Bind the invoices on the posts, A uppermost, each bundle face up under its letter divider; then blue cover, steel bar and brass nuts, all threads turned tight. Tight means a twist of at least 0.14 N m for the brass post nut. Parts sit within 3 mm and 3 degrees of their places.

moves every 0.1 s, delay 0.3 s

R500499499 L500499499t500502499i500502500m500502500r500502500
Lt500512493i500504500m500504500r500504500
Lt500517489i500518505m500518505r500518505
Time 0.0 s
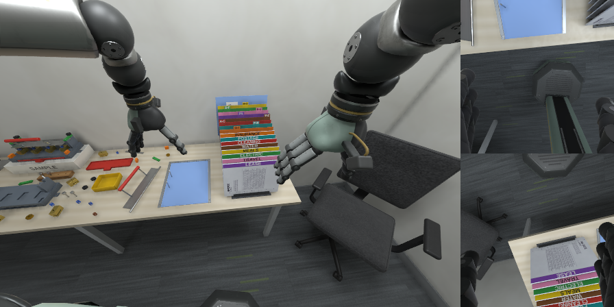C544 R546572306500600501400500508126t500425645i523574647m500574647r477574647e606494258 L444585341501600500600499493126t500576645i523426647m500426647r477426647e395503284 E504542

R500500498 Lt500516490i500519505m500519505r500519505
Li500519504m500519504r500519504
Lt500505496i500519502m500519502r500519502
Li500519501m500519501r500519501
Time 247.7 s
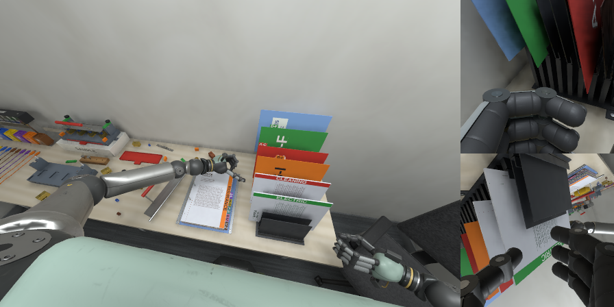C551 R601661278428532561431473432032t500474645i523523647m500523647r477523646e643561209 L511665369587534537529527408054t500594633i523522598m500522598r477522598e395608298 E510550

R510490549503494491500
R507489551503494492500 L498500499
R505488551502496493500
R503487550502497495500
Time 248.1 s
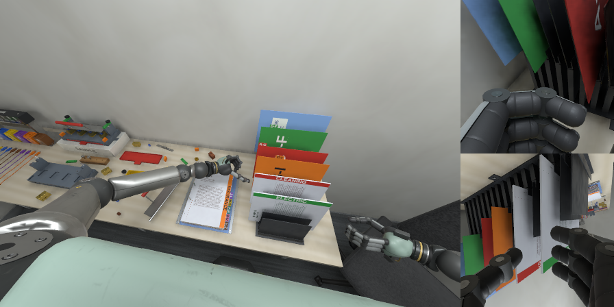C551 R614659292426539555437489423032t500474645i523523647m500523647r477523646e643562211 L515667368586532540531528409054t500594633i523522598m500522598r477522598e397611298 E510550

R499487547501498497500
R495487543500499498500e497519527 L499499499
R495490532
R497493520
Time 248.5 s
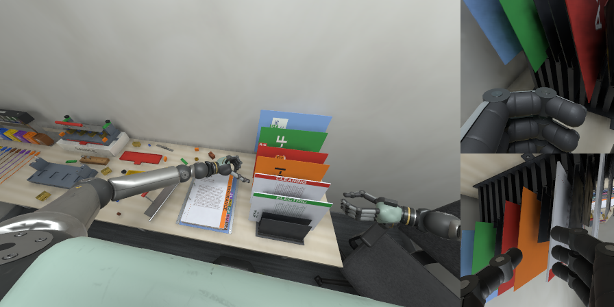C551 R617654315426544552442499419032t500474645i523523647m500523647r477523646e643571217 L515667368586532540531528409054t500594633i523522598m500522598r477522598e397611297 E510550

R498497508
hold
hold
hold
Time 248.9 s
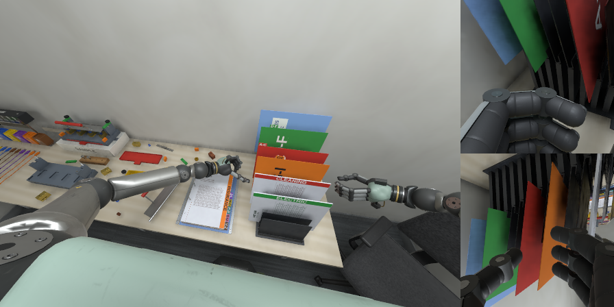C551 R616650330426545551443500418032t500474645i523523647m500523647r477523646e642577226 L515667368586532540531528409054t500594633i523522598m500522598r477522598e397611297 E510550

hold
hold
R498499500 L498499500
R497499499 L497499500
hold
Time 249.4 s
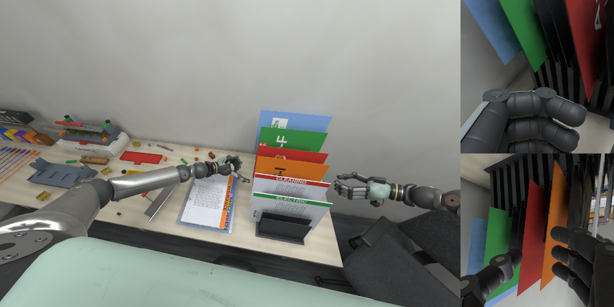C551 R616650330427545551443499418032t500474645i523523647m500523647r477523646e642577227 L515667368586532540531528409054t500594633i523522598m500522598r477522598e397611297 E510550

hold
hold
Rt500483500i500489499m500489499r500490500
Ri500483494m500483494r500483494
Ri500483494m500483494r500483494
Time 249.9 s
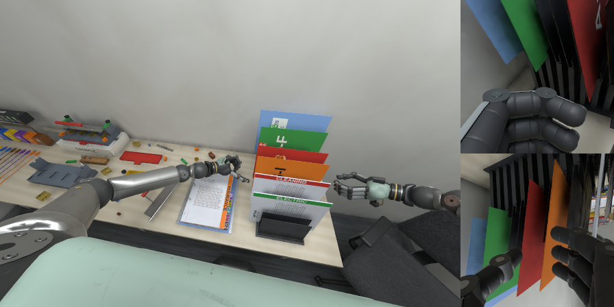C551 R616650330427545551443500418032t500474645i523523647m500523647r477523646e642577227 L514667368586532540531528409054t500594633i523522598m500522598r477522598e397611297 E510550

Ri500484493m500484493r500484493
Ri500485492m500485492r500485492
Ri500485491m500485491r500485491
Ri500488491m500488491r500488491
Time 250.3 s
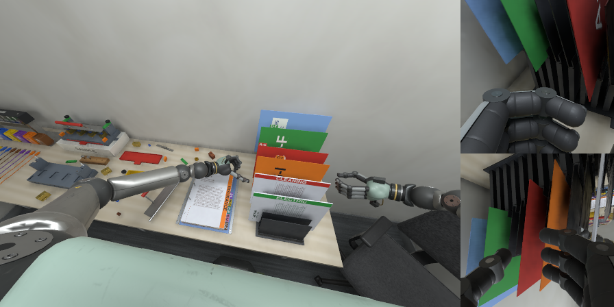C551 R616650330427545551443499418031t500461645i523509642m500509642r477509642e642577227 L514667368586532540531528409054t500594633i523522598m500522598r477522598e397611297 E510550

Ri500492492m500492492r500492492
Ri500495493m500495493r500495493
Ri500497496m500497496r500497496
hold
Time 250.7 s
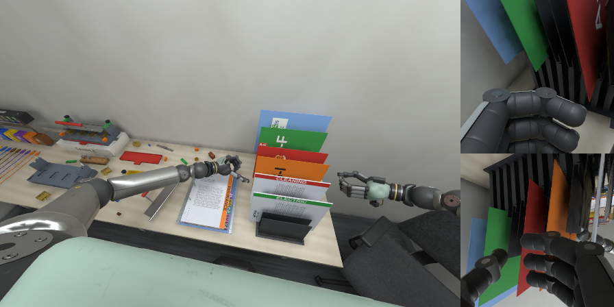C551 R616650330427545551443499418017t500458645i523492633m500492633r477492633e642577227 L514667368586532540531528409054t500594633i523522598m500522598r477522598e397611297 E510550

hold
R496498500 L500499498501499500500
R492498501 L502498497502497500500
R487499501 L507497495502495500500
R484499501 L511497494503494501500
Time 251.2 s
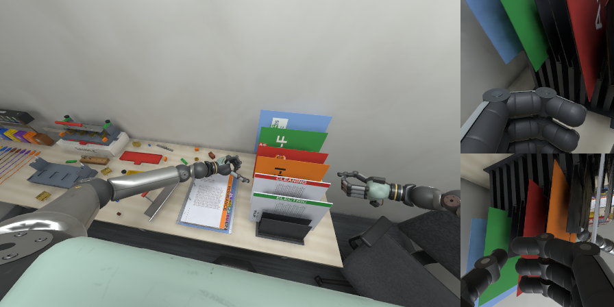C551 R616650330427545551443499418012t500458645i523487626m500487626r477487626e642577227 L514667368586532540531528409054t500594633i523522598m500522598r477522598e397611297 E510550

R484499502 L515497494503495501500
R484499502 L518497494502497500500
R484499502 L520497494502497500500
R486499502 L519498494
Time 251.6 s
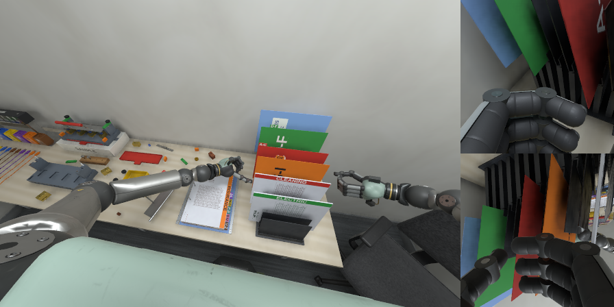C551 R611650331427545551443499418011t500458645i523487626m500487626r477487626e642578226 L517666367583531546537532413054t500594633i523522598m500522598r477522598e398613295 E510550

R489498500 L513499495501498500500e511504503
R493498500 L508499497e507502503
hold
hold
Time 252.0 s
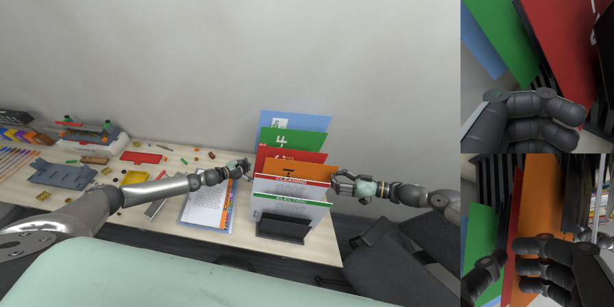C551 R605650333427545551443499418011t500458645i523487626m500487626r477487626e642579226 L526665364581530550540534415054t500594633i523522598m500522598r477522598e404617295 E510550

hold
hold
L499499499
hold
hold
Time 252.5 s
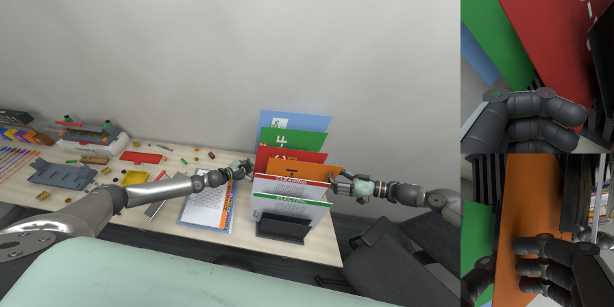C551 R603650333427545551443500418011t500458645i523487626m500487626r477487626e642579226 L528665364580530552541534416054t500594633i523522598m500522598r477522598e405618296 E510550

Rt500519500
R498499499t500521500
Rt500526496
Rt500525494
Rt500526491
Rt500527489r500498499
